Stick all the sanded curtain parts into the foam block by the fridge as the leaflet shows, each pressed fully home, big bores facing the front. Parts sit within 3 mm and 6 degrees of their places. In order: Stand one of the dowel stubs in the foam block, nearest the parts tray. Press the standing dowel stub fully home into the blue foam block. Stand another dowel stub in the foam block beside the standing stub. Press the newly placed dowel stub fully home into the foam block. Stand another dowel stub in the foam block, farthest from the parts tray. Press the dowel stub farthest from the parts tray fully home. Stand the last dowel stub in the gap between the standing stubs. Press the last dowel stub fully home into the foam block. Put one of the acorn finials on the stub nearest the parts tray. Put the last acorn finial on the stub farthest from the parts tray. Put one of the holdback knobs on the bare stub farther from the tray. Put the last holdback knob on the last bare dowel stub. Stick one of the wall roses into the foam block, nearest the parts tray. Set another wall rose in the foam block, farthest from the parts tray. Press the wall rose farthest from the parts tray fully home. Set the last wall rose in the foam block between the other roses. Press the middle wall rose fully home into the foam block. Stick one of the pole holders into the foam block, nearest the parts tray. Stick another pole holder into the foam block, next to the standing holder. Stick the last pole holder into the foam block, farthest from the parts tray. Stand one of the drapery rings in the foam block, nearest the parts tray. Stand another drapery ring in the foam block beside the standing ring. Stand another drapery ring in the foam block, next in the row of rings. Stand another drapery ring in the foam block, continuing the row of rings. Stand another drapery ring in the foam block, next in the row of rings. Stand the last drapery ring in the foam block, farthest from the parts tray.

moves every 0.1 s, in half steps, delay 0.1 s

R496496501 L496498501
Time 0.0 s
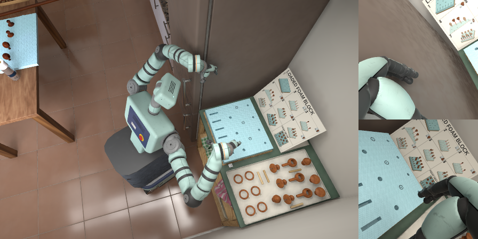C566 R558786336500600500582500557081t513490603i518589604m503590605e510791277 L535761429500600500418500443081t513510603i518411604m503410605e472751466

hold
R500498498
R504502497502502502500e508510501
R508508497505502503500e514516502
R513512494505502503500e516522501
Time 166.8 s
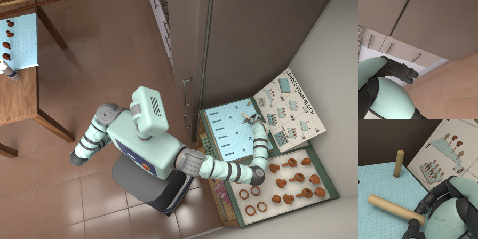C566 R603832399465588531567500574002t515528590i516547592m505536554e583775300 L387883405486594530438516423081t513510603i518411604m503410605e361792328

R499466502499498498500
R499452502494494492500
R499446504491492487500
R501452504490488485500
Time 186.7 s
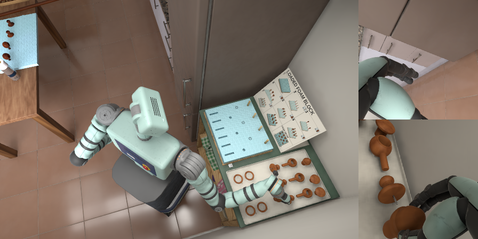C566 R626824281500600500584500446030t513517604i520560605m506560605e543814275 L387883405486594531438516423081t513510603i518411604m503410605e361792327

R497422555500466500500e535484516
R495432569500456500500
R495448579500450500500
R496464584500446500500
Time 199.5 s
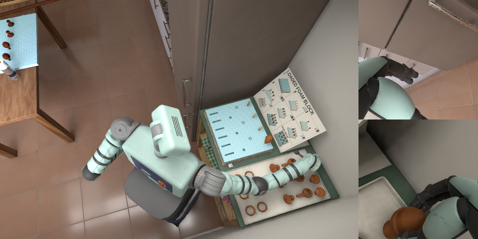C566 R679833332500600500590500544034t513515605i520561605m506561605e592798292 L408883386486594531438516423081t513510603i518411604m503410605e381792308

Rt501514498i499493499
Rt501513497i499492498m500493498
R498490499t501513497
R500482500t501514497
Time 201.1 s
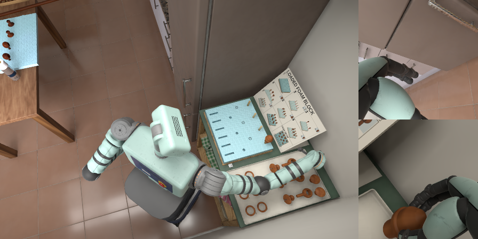C566 R678819333501600500590499544030t513518604i520560605m505561605e594795292 L408883386486594531438516423081t513510603i518411604m503410605e381792308

R471406532500496500500
R463412544500496500500
R457420553499496502500
R451432561499496502500
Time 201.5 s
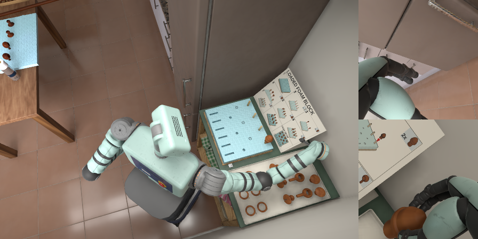C566 R672799340501600500589499546030t513518604i521559605m506561605e596791298 L408883386486594531438516423081t513510603i518411604m503410605e381792308

R445444568500494500500
R439458573500494500500
R438470577500494500500
R436480578500492500500
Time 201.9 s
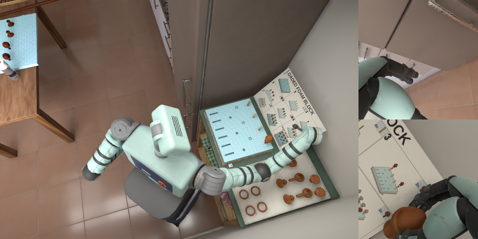C566 R661787355501600500587499549030t513518604i521559605m506561605e595789308 L408883386486594531438516423081t513510603i518411604m503410605e381792308

R436490578499492502500
R435494580499494502500
R435494580500494500500
R436496578500494500500
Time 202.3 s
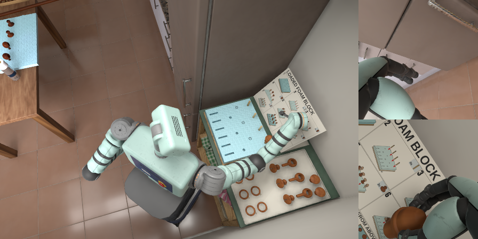C566 R647785373501600500585499553030t513518604i521559605m506561605e590790320 L408883386486594531438516423081t513510603i518411604m503410605e381792308

R436498578500494500500
R436498578502494501500
R436498576502492501500
R436500576500492500500
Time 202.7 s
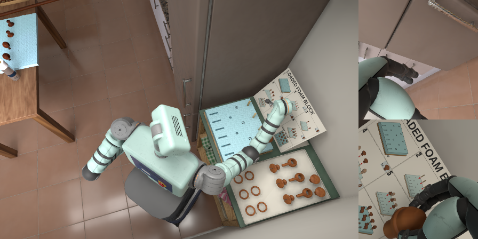C566 R633785390501600500582499557030t513518604i521559605m506561605e584790331 L408883386486594530438516423081t513510603i518411604m503410605e381792308

R436504576500494500500
R436510576502494501500t502519495
R437518574502494501500
R440528571500494500500
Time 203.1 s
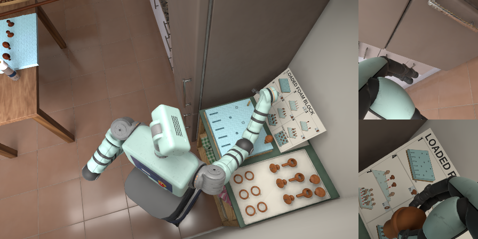C566 R618787408501600499579499561030t513518604i521559605m506561605e577788340 L408883386486594530438516423081t513510603i518411604m503410605e381792308

R445538566500494500500
R455552554502494501500
R466560541
R482556522502498501500
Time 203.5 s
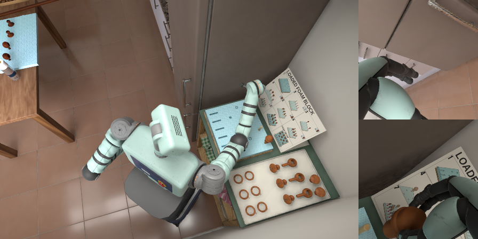C566 R606796423501600499576500565030t513518604i521559605m506561605e571788345 L408883386486594530438516423081t513510603i518411604m503410605e381792308

R493542504
R499522496
R501504496
hold
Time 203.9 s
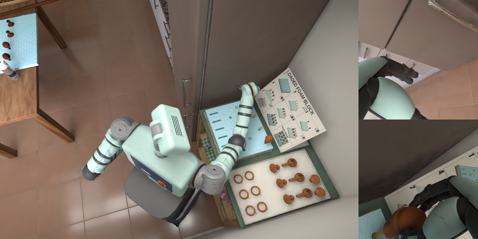C566 R604806426501600499576500565030t513518604i521559605m506561605e570791344 L408883386486594530438516423081t513510603i518411604m503410605e381792308

hold
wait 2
R502496494
Re508498494
hold
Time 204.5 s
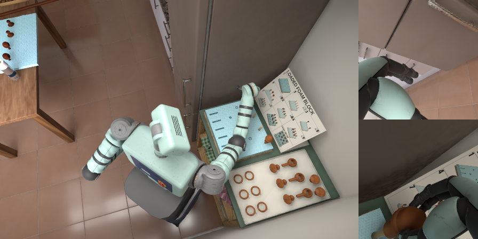C566 R604806426501600500576500565030t513518604i521559605m506561605e570791344 L408883386486594530438516423081t513510603i518411604m503410605e381792308

hold
hold
R501500498
R502506499499500502500
R502506499
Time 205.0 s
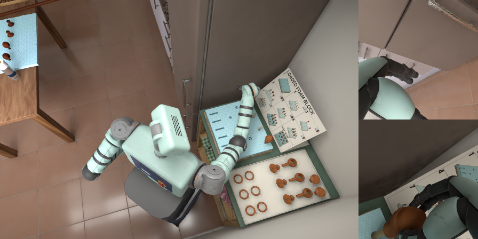C566 R604807426501600500576500565030t513518604i521559605m506561605e571790343 L408883386486594530438516423081t513510603i518411604m503410605e381792308

R501504496
R499504496
R499504498
hold
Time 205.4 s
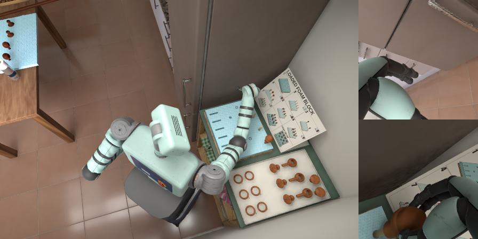C566 R604809426500600499576500565030t513518604i521559605m506561605e571791343 L408883386486594530438516423081t513510603i518411604m503410605e381792308

hold
hold
R501506498
R501516498
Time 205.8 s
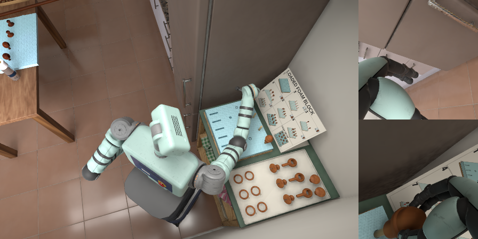C566 R604809426500600499576500565030t513518604i521559605m506561605e571791343 L408883386486594530438516423081t513510603i518411604m503410605e381792308

R499518498
R499516498
hold
R501502498
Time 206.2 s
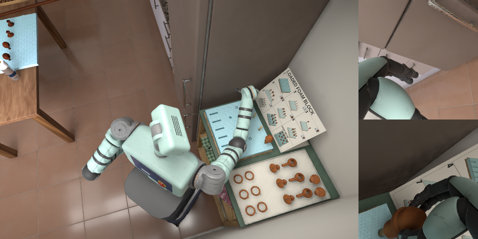C566 R604813426500600499576500565030t513518604i521559605m506561605e570793342 L408883386486594530438516423081t513510603i518411604m503410605e381792308

R501502498
hold
Rt501514497i498492499m500494499
Rt500505499i499497499m500498499
R501500498t500499500i500501500m500501500
Rt500499500m500501500
Rt500499500i500502500m500502500
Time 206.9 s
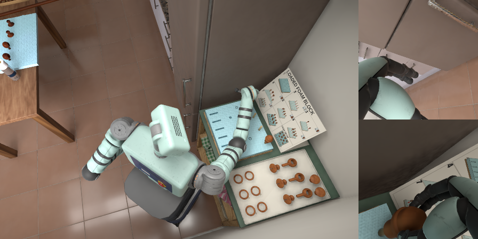C566 R604813426500600499576500565032t513516604i520560605m506562605e571793342 L408883386486594530438516423081t513510603i518411604m503410605e381792308

Rt500498500i500502500m500502500
Rt500495500i500507500m500506500
Rt500489500i500511500m500511500
Rt500491500i500510500m500509500
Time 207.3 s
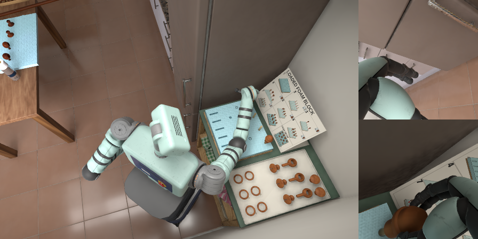C566 R604814426500600499576500565038t513514604i520564605m506565605e570793342 L408883386486594530438516423081t513510603i518411604m503410605e381792308

hold
hold
R501486498
R501474498
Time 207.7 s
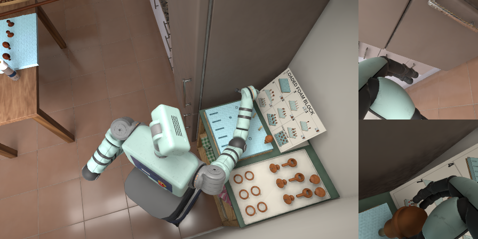C566 R604814426500600499576500565056t513505605i520573605m506574605e570793342 L408883386486594530438516423081t513510603i518411604m503410605e381792308

R499464498
R499456498
R499454498
R501460498
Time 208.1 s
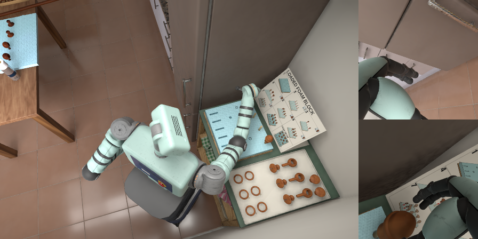C566 R604807426500600499576500565056t513505605i520574605m506574605e571790344 L408883386486594530438516423081t513510603i518411604m503410605e381792308

R501474498
hold
hold
hold
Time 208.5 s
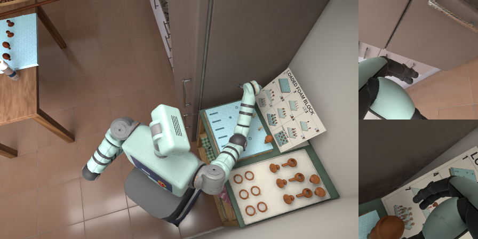C566 R604802426500600499576500565056t513505605i520574605m506574605e571788345 L408883386486594530438516423081t513510603i518411604m503410605e381792308

R511496480502502501500t500495500i500505500m500505500
R525494461502506501500t500494500i500506500m500506500
R539494440500508500500
R551494425500510500500
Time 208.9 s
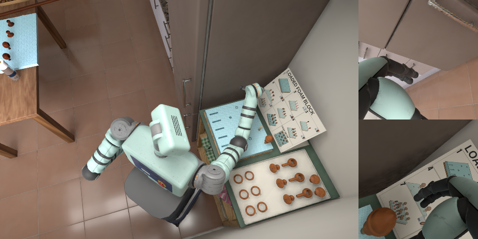C566 R608801420500600500578500563066t513500605i521578605m506578605e572791343 L408883386486594530438516423081t513510603i518411604m503410605e381792308

R555496417500512500500e524526455
R556496415498512499500e527522453
R556496414498512499500
R558498414498514499500
